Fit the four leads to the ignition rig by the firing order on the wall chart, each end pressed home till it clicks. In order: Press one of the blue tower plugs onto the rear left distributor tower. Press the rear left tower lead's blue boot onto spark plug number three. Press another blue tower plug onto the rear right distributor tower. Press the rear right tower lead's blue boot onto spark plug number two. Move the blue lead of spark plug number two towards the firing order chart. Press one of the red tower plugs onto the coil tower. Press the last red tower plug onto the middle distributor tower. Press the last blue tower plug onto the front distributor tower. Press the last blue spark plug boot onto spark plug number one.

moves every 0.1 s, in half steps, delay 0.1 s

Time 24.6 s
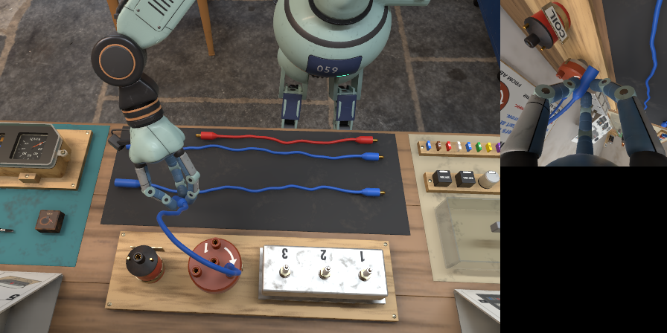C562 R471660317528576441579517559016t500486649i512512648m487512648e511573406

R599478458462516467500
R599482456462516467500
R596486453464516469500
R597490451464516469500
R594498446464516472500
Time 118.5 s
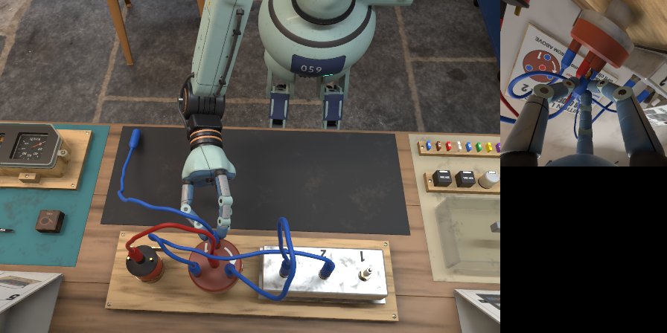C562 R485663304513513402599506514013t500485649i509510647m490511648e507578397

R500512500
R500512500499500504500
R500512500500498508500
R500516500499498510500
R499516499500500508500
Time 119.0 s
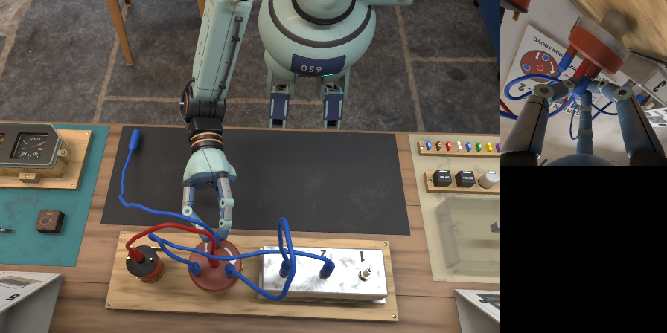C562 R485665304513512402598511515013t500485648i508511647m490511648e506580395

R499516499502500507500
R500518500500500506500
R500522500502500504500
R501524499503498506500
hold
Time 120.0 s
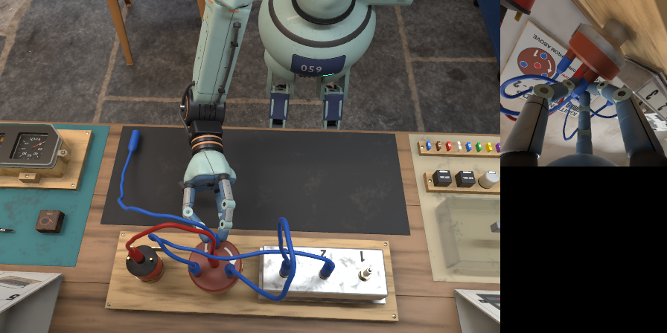C562 R485667304513511402597518515013t500485648i506512646m488509649e505582394

R501504499t500505499i502497500m502497498
R503502503t500501500i501499500m500499500
R498496523t500499500i501501500m498500500
R489490547503502500500t500498499i503502500m497501500
R476482576509508505500t500494499i506503500m494503499
R464480595517516511500t500489499i513503500m490505499
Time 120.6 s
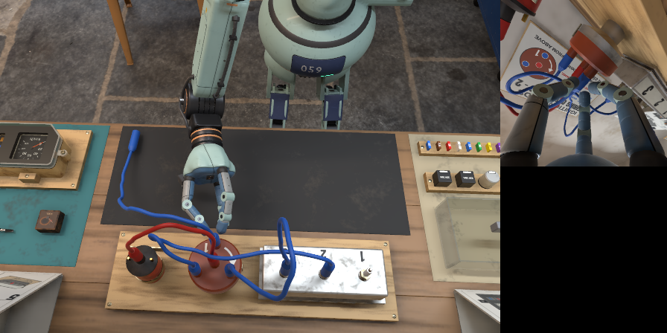C562 R484666309512513402597518515016t500484649i508513646m486510649e504579397

R458484592529526519500t500492498i512501500m492503498
R455490584539532526500i509499500m495501499
R456496574546534527500
R453498568550534528500
R448502564553532525500t500501500
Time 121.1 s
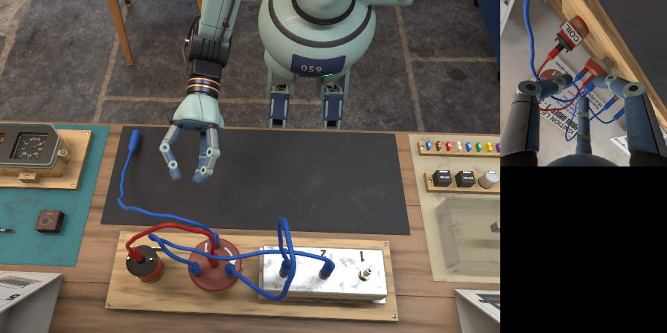C562 R472664332484539409594534499036t500474646i521514646m477513647e513561413

R444506563556530519500m501500500
R445510558558528511500
R442512556561528502500
R442516550559526492500
R441520546556524484500
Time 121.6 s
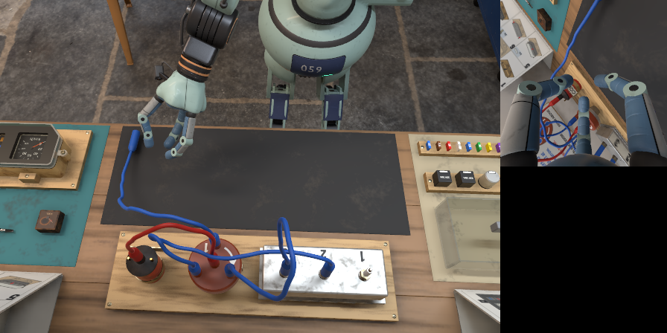C562 R456667350457573447587550498035t500475646i522513646m478513647e523553421

R436524545554524474500
R438528540550522464500
R445538533544518456500
R451548526534516452500
R466548512521510462500
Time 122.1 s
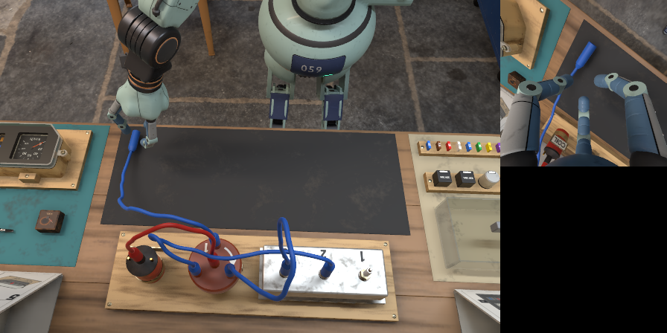C562 R439677363478598498598521499035t500475646i522513646m478513647e505567410

R482542505511504477500
R493524502504502490500
R499508501
R500502500500500500500
hold
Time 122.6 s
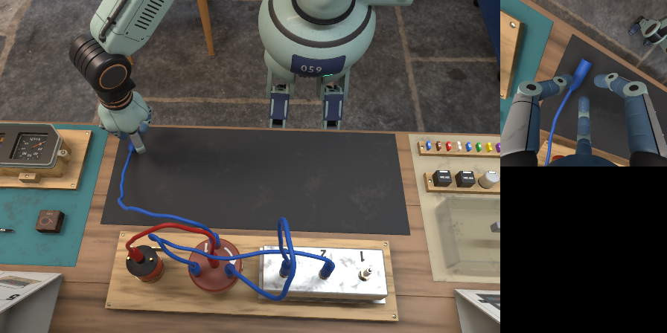C562 R436684364494600506600507496035t500475646i522513646m478513647e498575407

Rt500491500i492495500m508495499
Ri493495501m508495500
Ri492495500m508495500
Rt500498500i495496500m505497500
hold
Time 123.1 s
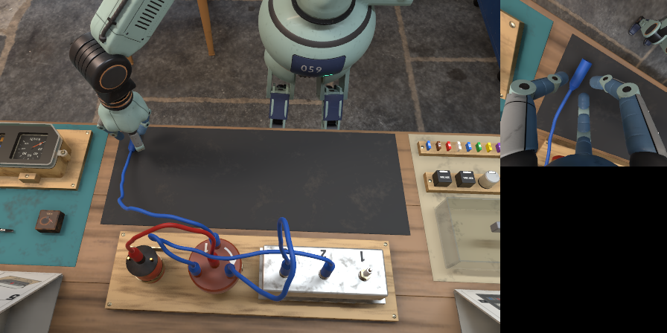C562 R436684364494600506600507496030t500466646i515509647m485509647e498575407

hold
hold
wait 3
R500504500494500500500
R499512499490500502500
R499520501
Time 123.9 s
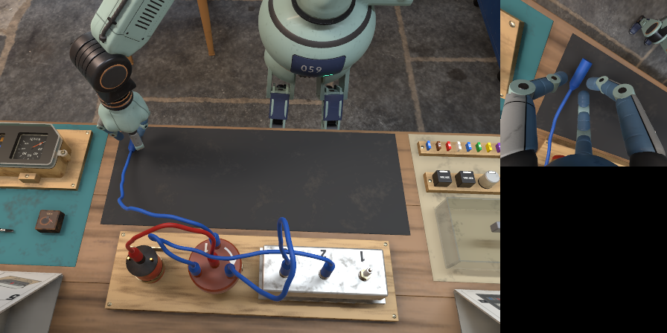C562 R436685364494600505600507496025t500466646i512506647m488507647e498574407

R500524500
R500522500499500501500
R500516500
R500508500
hold
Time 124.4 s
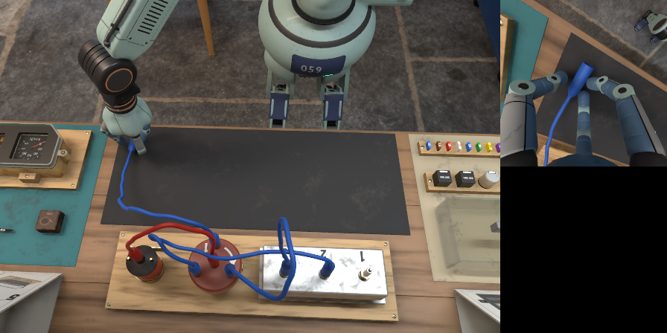C562 R436690364492600502600508496025t500466646i512506647m488507647e497576407

hold
Rt500510500
Rt500508504
Rt500508503
Rt500511501
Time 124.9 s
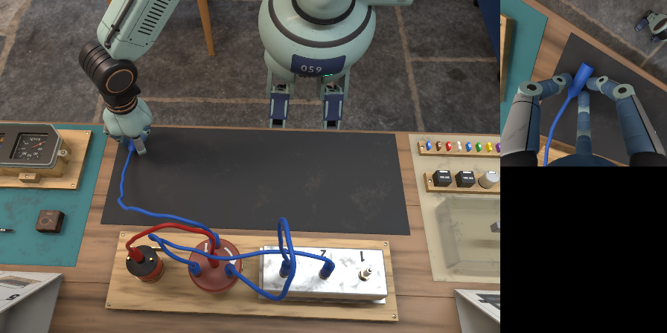C562 R436690364492600502600508496020t500473649i512506647m488507647e497576407

Rt500516498
Rt500516497i499500499m500499500
Rt500518495m500496499
Rt500521492i498495497m501492498
Rt500524489i498491497m501488497
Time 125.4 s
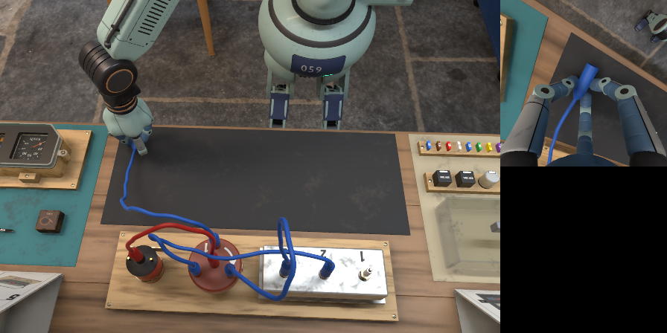C562 R436690364492600502600508496017t500484650i512511647m487512648e497576407

Rt500526485i498486496m503484496
Rt500527484i496483495m506482494
hold
R501498499499502501500
R508478497490508505500
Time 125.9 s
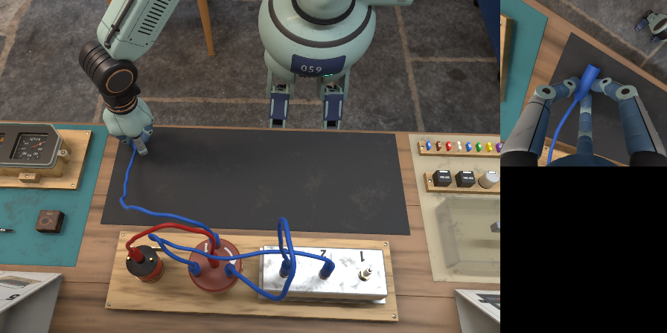C562 R436690364492600501600508496016t500486649i512512647m487512648e497576407

R520456494479512508500
R545438482469516512500
R570432467464520515500
R586438457462518514500
R592450454464516513500
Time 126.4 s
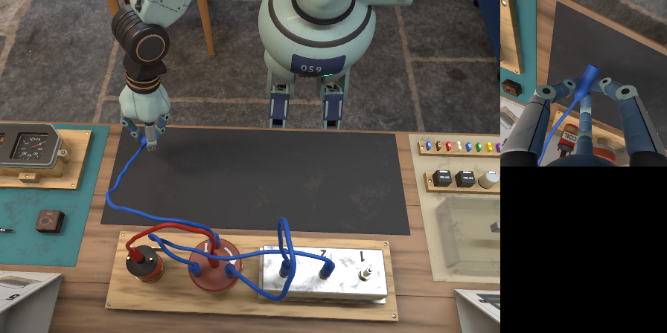C562 R447676358481596479597515479016t500486649i512512647m487512648e509562414

R593458453468514511500
R596460450471510511500
R596466447472502512500
R597470446475496515500
R594472446478492515500
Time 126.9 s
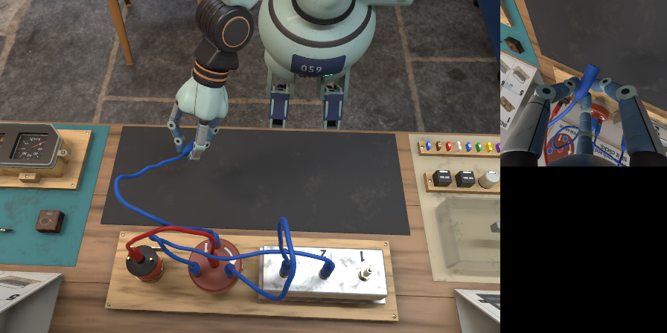C562 R473665344468583454592518466016t500486649i512512647m487512648e529551422

R597472443478490515500
R601472439475494512500
R603474440473500505500
R600476440473502502500
R597480440475502504500
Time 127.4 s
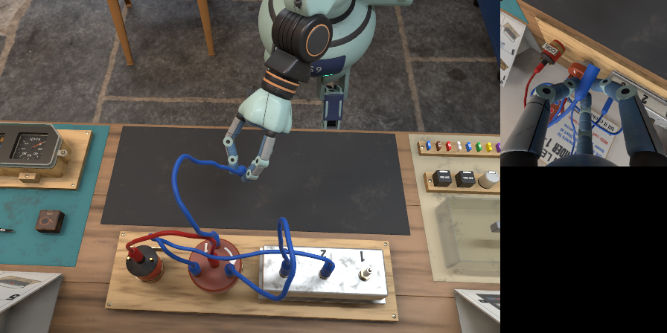C562 R500658329461566436591519465016t500486649i512512647m487512648e539549424

R596484439475504504500
R596486439475504504500
R596486439475506504500
R597488437473508502500
R594492435473510502500
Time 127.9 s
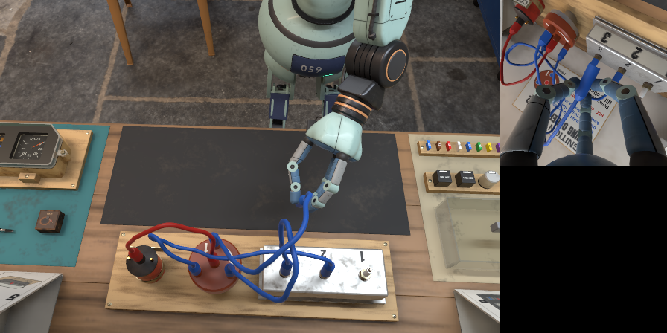C562 R526653312455548425589513455016t500486649i513512647m487512648e547553415

R594496429473514502500
R592500425470518502500
R584506425470518502500
R555512439480512501500
R527516454
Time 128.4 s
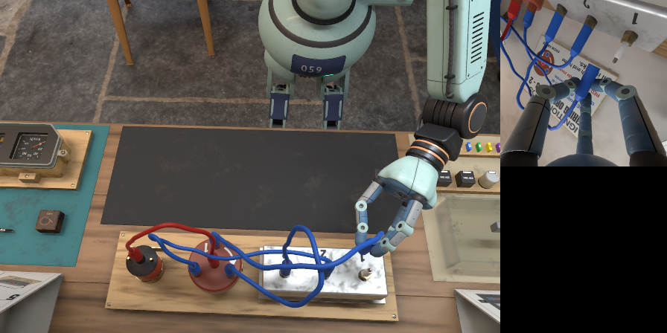C562 R551652294443528423581501441016t500486649i513512647m487512648e563567397

R506510476497500500500
hold
hold
hold
R500500500
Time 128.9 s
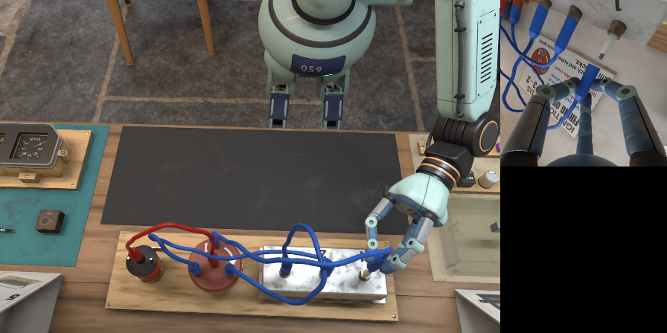C562 R552654289442527423580500440016t500486649i513512647m487512648e566573392

hold
R500504500501498493500
R499508499502500486500
R497510500502500489500
R500512500
R500512500
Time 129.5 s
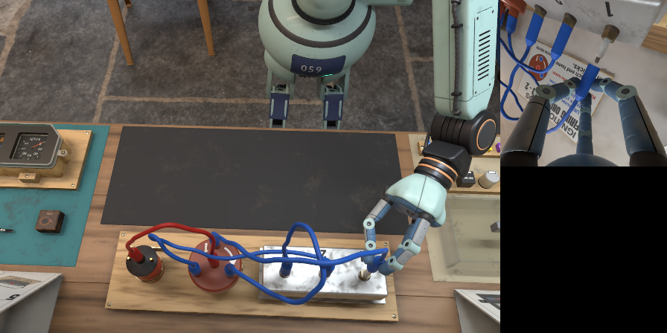C562 R552656289444532423580495440016t500486649i513512647m487512648e565572393

R500512500
R500510500
R500510500
R500512500
R500512500
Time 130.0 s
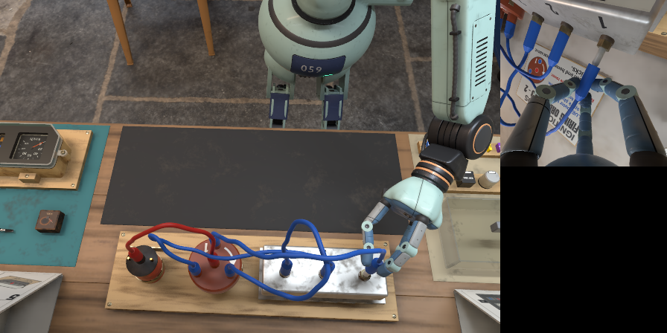C562 R552659289445532423580495440016t500487649i513513647m487512648e565573392

R500512500501500501500
R500512500
R500512500
R501512501501498501500
R501514501
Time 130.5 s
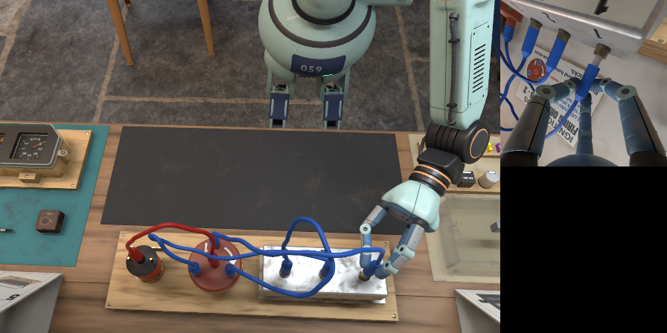C562 R552662289444532423580496440016t500487649i513513647m487512648e566575390

R500514500
R500516500503500500500
R501518501
R501520501503500503500t500507497i500492499m503493498
R501522501503498503500t500512494i501487498m505489496
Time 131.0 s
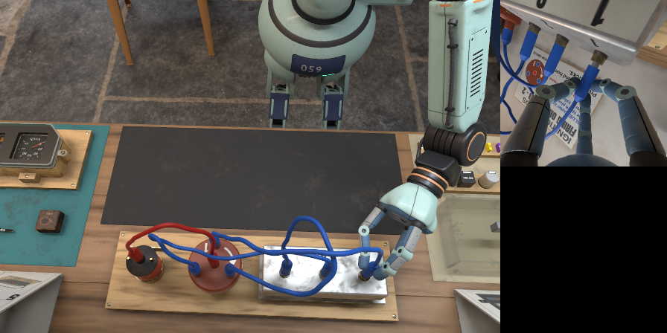C562 R552664289444531423580497441017t500486649i511513647m485512648e566577389

R500522500504498501500t500517491i500485497m508486494
R499520501t500524487i498484497
R499514501t500526485i497484496
R500508500t500526484i497483495
R501502501
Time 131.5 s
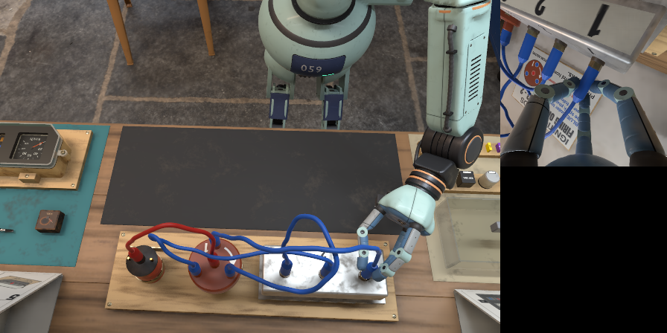C562 R552666289444531423581499441016t500486649i509513647m484511648e566578388

R501502501
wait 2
R503502500t500503499i501497500m505493497
R506500503t500501500i500499500m500499500
R513498518t500499500i502501500m498501500
R525498537t500498499i503502500m496502500
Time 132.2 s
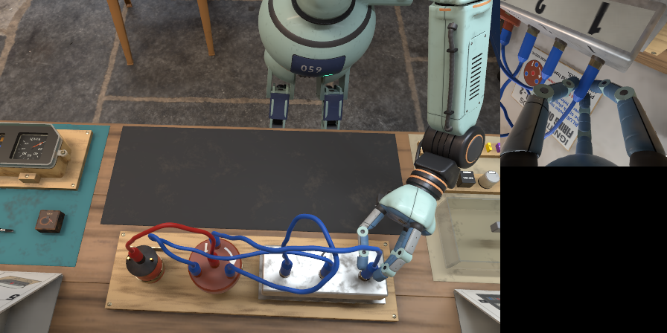C562 R553666289444532423581499441019t500484649i510513648m485511648e566577389

R545490561t500492498i508503499m494502498
R555484576t500486498i513503499m490504498
R559478580t500490499i511501500m494502499
R558476576i507499500
R546478562m500499500
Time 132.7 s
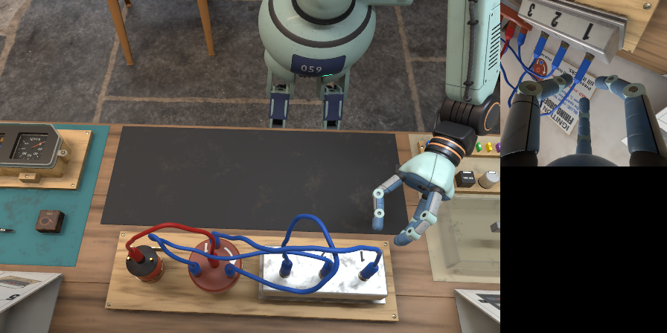C562 R564662306445532423581499442040t500472647i521516647m475516647e572570397

R531484543
R515492519
hold
R500500500
hold
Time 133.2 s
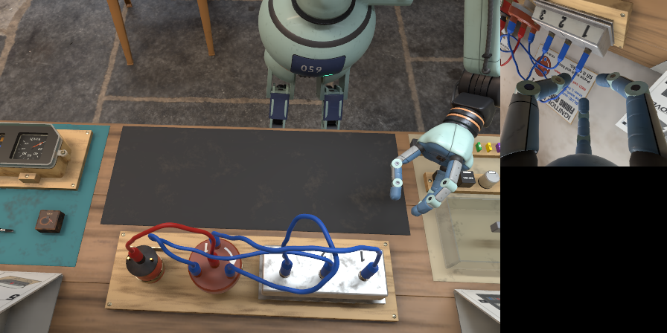C562 R571659315445532423581499441041t500471647i524515647m475515647e574566402

hold
hold
hold
hold
hold
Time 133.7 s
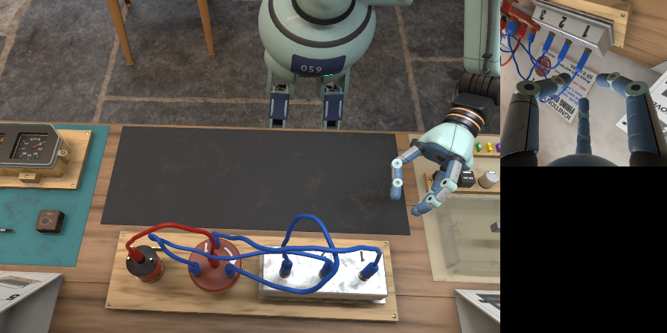C562 R571659316445532423581499441041t500471647i524515647m475515647e574566402

hold
hold
hold
hold
hold
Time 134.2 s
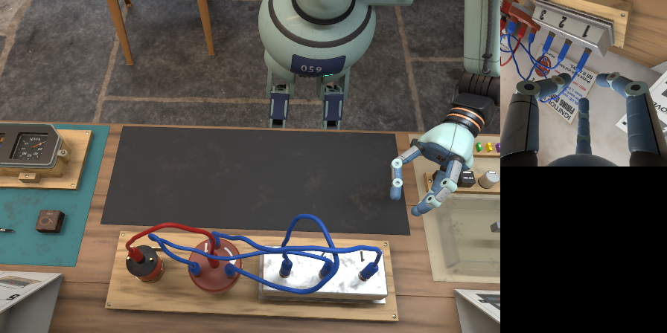C562 R571659316445532423581499441041t500471647i524515647m475515647e574566402

done
